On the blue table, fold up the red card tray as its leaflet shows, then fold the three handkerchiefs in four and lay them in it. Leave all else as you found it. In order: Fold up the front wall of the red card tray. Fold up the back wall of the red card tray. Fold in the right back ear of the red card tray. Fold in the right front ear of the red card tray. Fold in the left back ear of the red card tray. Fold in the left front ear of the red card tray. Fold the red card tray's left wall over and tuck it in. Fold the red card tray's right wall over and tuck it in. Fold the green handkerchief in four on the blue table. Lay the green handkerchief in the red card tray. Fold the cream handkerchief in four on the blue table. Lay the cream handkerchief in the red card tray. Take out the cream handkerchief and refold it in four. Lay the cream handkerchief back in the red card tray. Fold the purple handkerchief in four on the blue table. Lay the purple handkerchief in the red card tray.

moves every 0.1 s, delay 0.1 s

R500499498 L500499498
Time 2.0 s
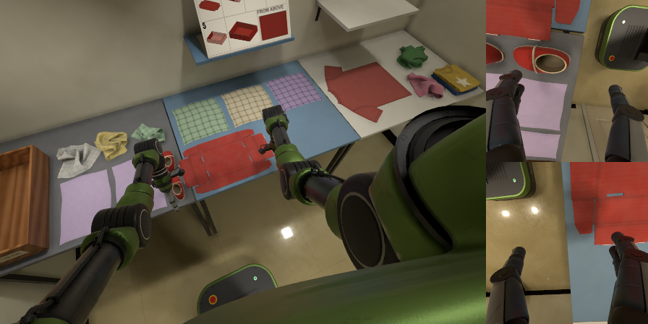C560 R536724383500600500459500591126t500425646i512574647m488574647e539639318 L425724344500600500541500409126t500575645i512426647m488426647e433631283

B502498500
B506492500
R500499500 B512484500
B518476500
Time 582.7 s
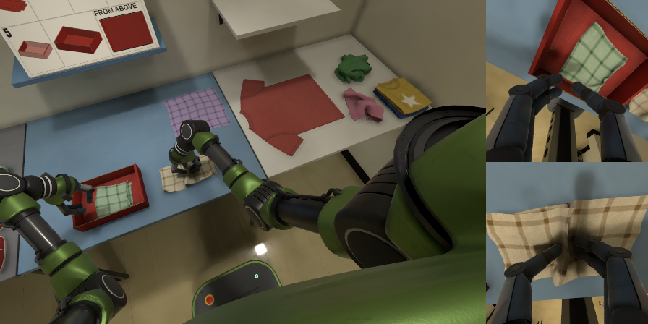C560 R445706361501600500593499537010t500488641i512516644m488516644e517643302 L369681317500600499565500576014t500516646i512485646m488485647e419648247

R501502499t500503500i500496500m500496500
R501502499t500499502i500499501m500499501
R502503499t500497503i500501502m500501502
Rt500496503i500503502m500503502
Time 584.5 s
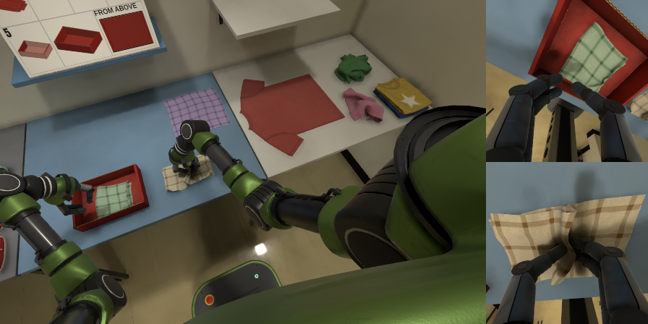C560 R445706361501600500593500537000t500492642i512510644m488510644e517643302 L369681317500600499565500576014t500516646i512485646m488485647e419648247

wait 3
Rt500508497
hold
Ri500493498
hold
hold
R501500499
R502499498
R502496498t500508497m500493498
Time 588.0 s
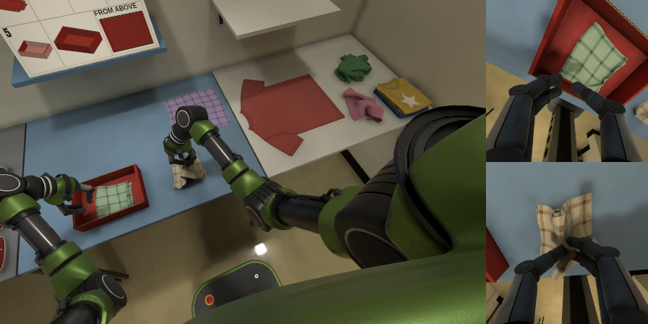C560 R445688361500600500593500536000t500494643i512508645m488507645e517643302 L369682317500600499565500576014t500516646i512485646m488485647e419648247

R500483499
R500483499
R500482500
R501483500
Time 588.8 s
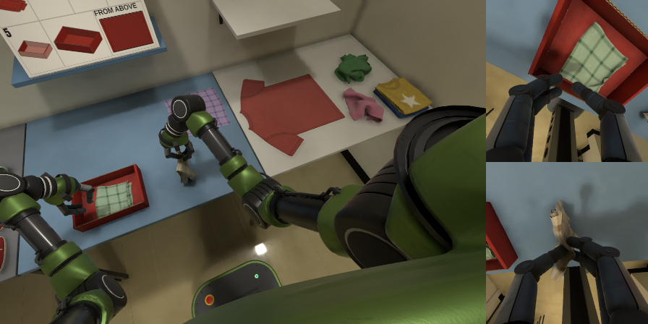C560 R444677361500600500593500536000t500494643i512508645m488507645e515642303 L369682317500600499565500576014t500516646i512485646m488485647e419648246

R501486500
R501489500
R501492499
R501495499
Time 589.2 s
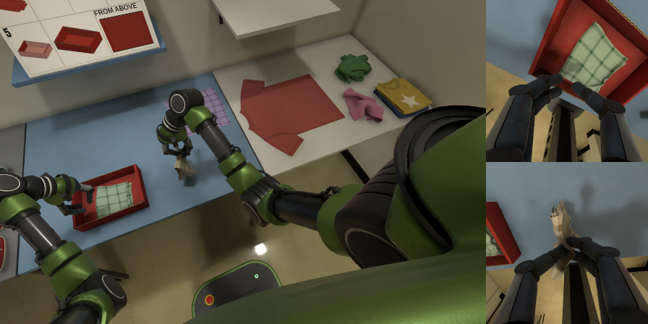C560 R444672361500600500593500536000t500494643i512508645m488507645e514641304 L369682317500600499565500576014t500516646i512485646m488485647e419648246

hold
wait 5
R502499500
hold
hold
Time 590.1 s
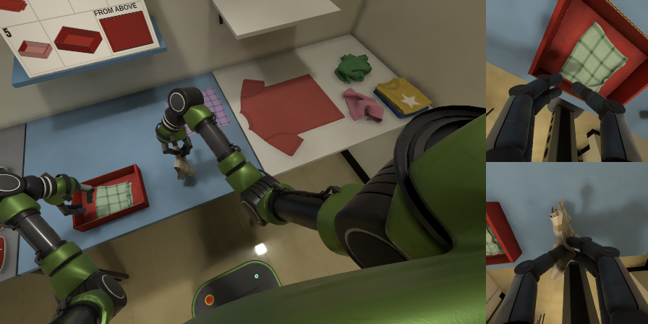C560 R444672361500600500593500536000t500494643i512508645m488507645e514641305 L369682317500600499565500576014t500516646i512485646m488485647e419648246

R501499499
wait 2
R501497499
R500495498
R499491497
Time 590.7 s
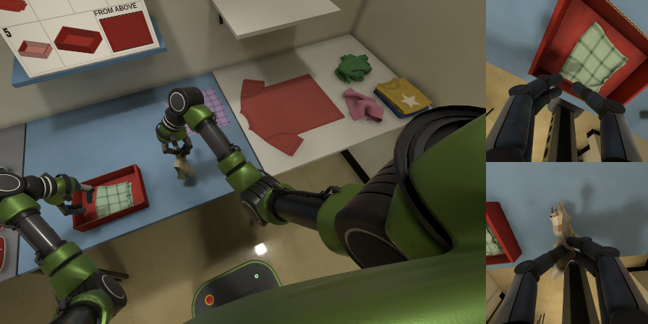C560 R444671361500600500593500536000t500494643i512508645m488507645e514641305 L369682317500600499565500576014t500516646i512485646m488485647e419648246

R497488496
R496485495
R496484495
R496484495
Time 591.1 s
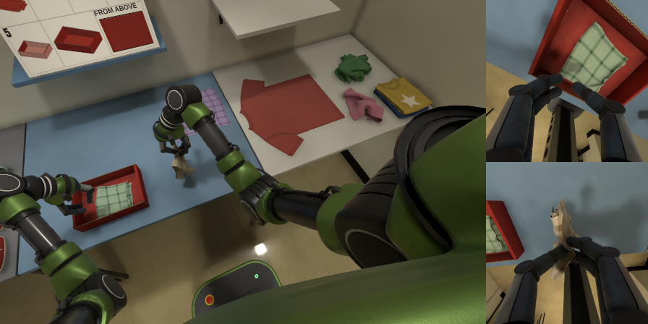C560 R443667360500600500593500536000t500494643i512508645m488507645e513641305 L369682317500600499565500576014t500516646i512485646m488485647e419648246

R497485496
R498488497
R499491497
hold
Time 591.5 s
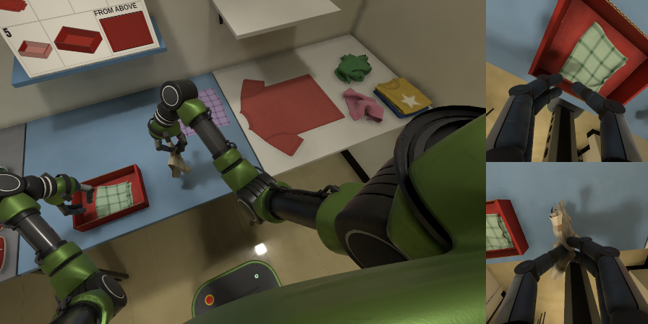C560 R442663359500600500593500536000t500494643i512508645m488507645e512640305 L369682317500600499565500576014t500516646i512485646m488485647e419648247

hold
hold
hold
hold
B500504500
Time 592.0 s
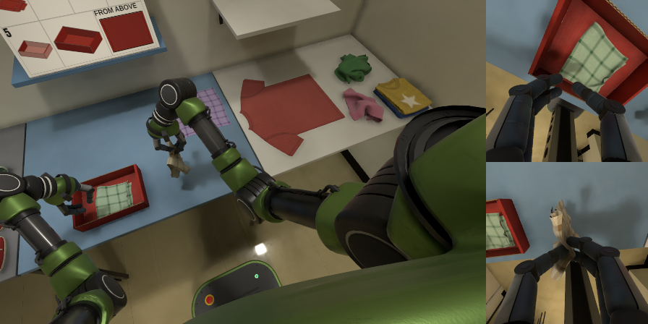C560 R441662358500600500593500536000t500494643i512508645m488507645e511640306 L369682317500600499565500576014t500516646i512485646m488485647e419648246

B501513500
B502525500
B503536500
B504545500
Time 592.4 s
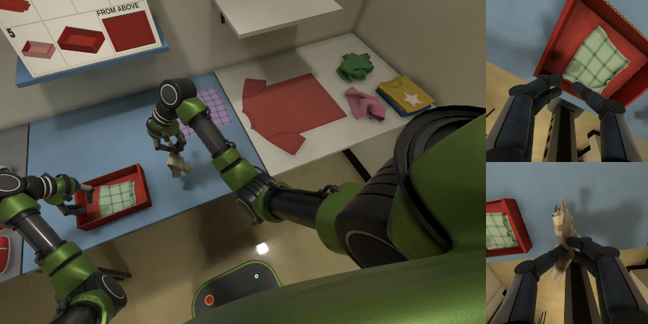C560 R440662358499600499593501536000t500494643i512508645m488507645e507639304 L368681316500600499565501576014t500516646i512485646m488485647e414648245

B504552500
B504556500
B505558500
B505557500
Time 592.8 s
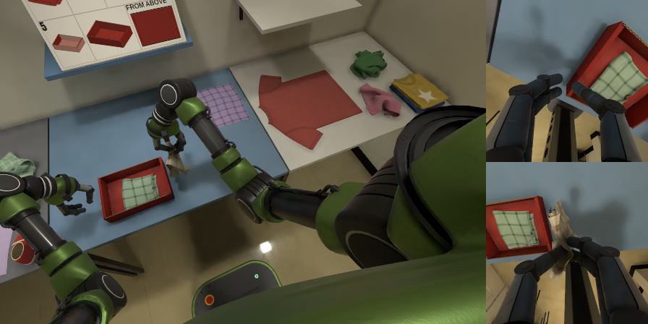C560 R441662358500600500593500536000t500494643i512508645m488507645e512640305 L369682317500600499565500576014t500516646i512485646m488485647e419648246

B504554500
B504549501
B504542501
B503533500
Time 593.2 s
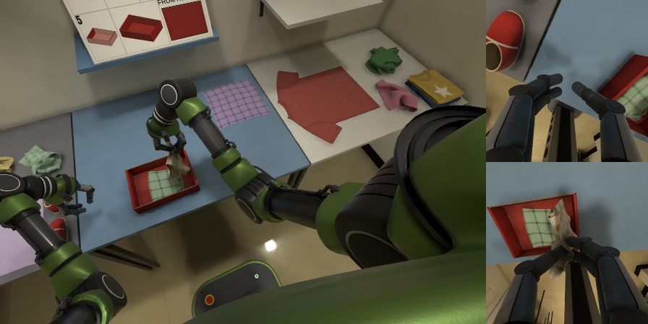C560 R442662358500600500593500536000t500494643i512508645m488507645e510640305 L370682317500600499565500576014t500516646i512485646m488485647e418648246

B501522500
B501510500
hold
hold
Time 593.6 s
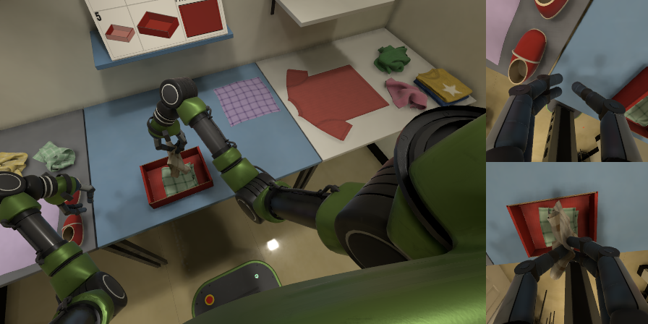C559 R443662359500600500593500536000t500494643i512508645m488507645e513640306 L370682317501600500565500576014t500516646i512485646m488485647e421648247

L501499500
hold
hold
hold
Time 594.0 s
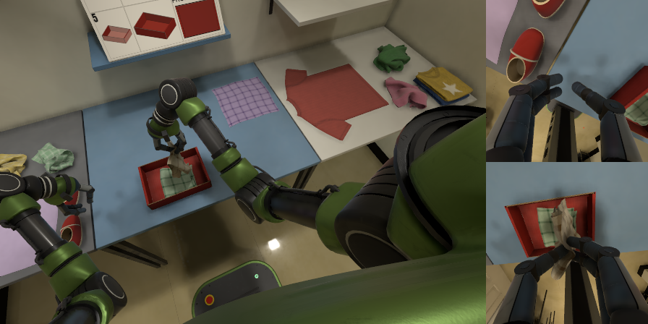C560 R441662358500600499593500536000t500494643i512508645m488507645e511640305 L369681317500600499565501576014t500516646i512485646m488485647e418648246

hold
hold
hold
hold
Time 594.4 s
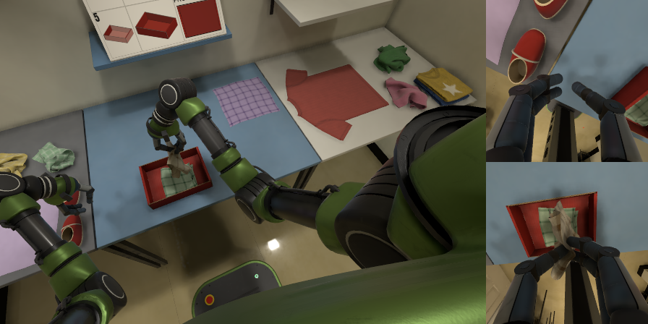C560 R441662358500600500593500536000t500494643i512508645m488507645e511640306 L369681317500600499565500576014t500516646i512485646m488485647e419648247

hold
hold
hold
hold
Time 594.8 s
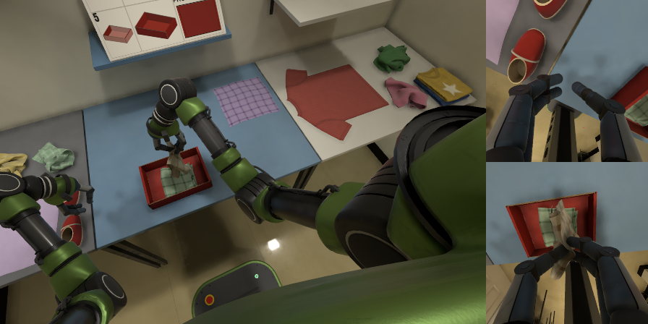C560 R441662358500600500593500536000t500494643i512508645m488507645e511640306 L369682317500600499565500576014t500516646i512485646m488485647e419648247

hold
hold
hold
hold
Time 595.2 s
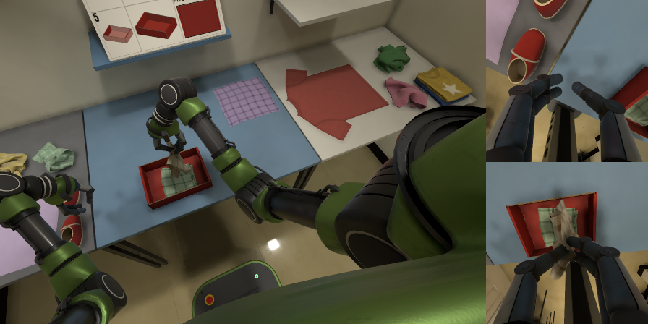C560 R441662358500600500593500536000t500494643i512508645m488507645e511640306 L369681317500600499565500576014t500516646i512485646m488485647e419648246

R498499498
R495499496
R490499494
R487499492
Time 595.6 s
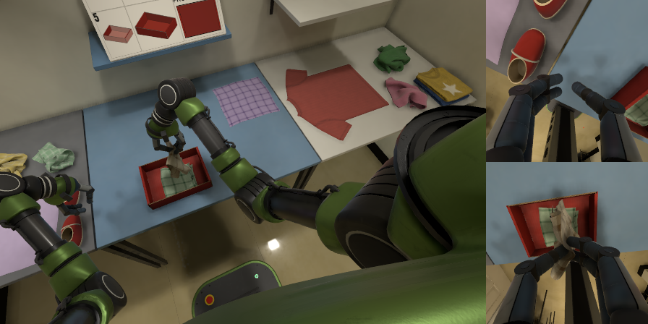C560 R440662358500600500593500536000t500494643i512508645m488507645e511639305 L369681317500600499565500576014t500516646i512485646m488485647e419648246

R483499491
R480499489
R478498488
R477498487
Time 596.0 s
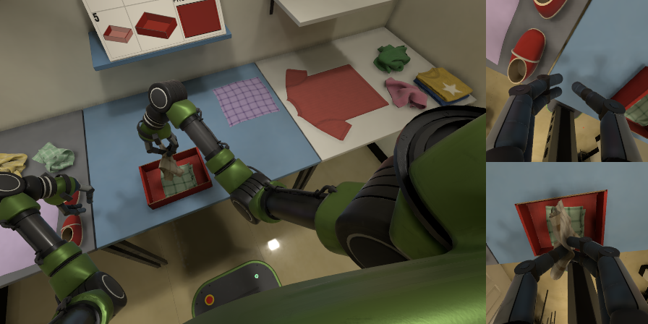C560 R434662354500600500593500536000t500494643i512508645m488507645e507638305 L369682317500600499565500576014t500516646i512485646m488485647e419648247

R477499487500499501500
R478499488
R478499488
R478499488
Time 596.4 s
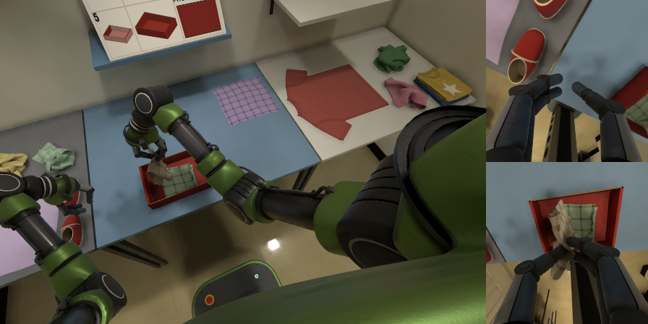C560 R426662351500600499593500537000t500494643i512508645m488507645e504636304 L369682317500600499565500576014t500516646i512485646m488485647e419648247

R477498488
R477498488
R478498487501499500500
R478499488
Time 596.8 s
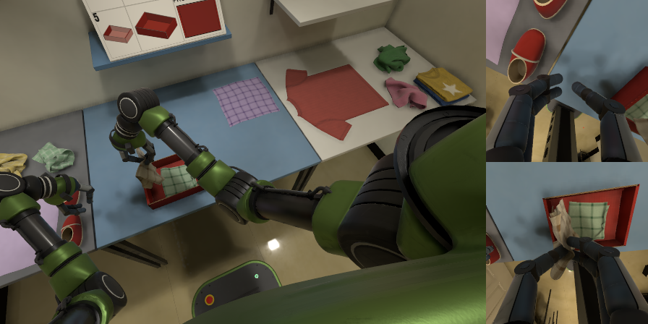C560 R418661347500600499593500537000t500494643i512508645m488507645e499634304 L369682317500600499565500576014t500516646i512485646m488485647e419648247

R478499488
R478500488
R477500488500500501500
R478501488
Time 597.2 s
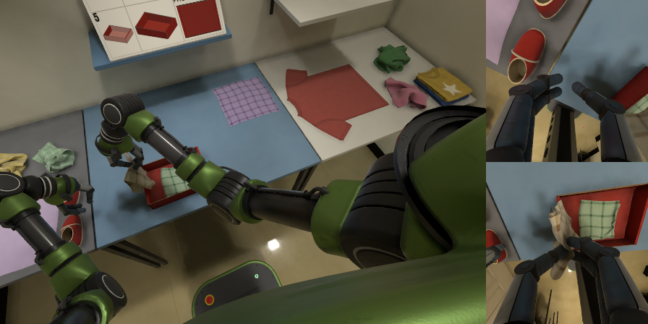C560 R408661342500600500592500538000t500494643i512508645m488507645e493630302 L369682317500600499565500576014t500516646i512485646m488485647e419648247

R478502488
R479503489
R482507490
R486512492
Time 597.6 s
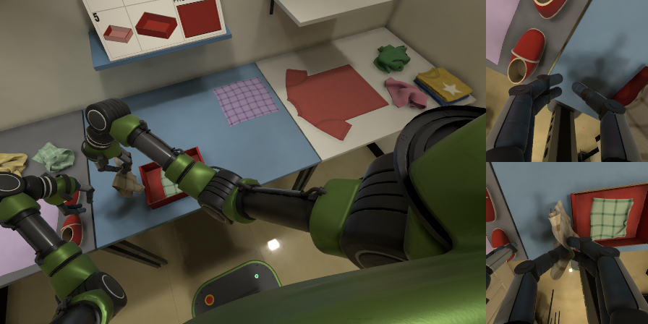C560 R400663338500600500592500538000t500494643i512508645m488507645e489627301 L369682317500600499565500576014t500516646i512485646m488485647e419648247

R493516495
R499519498
R508517502
R515515505
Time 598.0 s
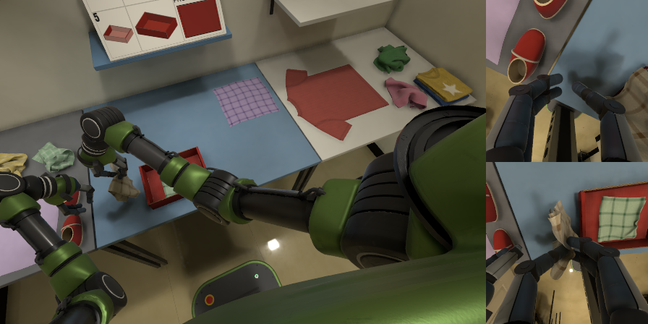C560 R398669337500600500593500538000t500494643i512508645m488507645e489627301 L369682317500600499565500576014t500516646i512485646m488485647e419648247

R521511508499500502500
R524508509499500503500
R525507510499500503500
R525505509499500503500
